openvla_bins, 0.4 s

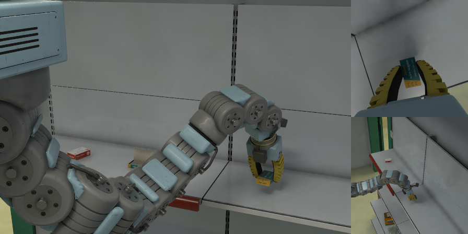R 253 160 1203, 20 77 61, 87 14 -47, 36. Base. Camera 564, 0 -95 -30

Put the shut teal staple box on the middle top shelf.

150 160 116 129 105 121 91 128 128 128
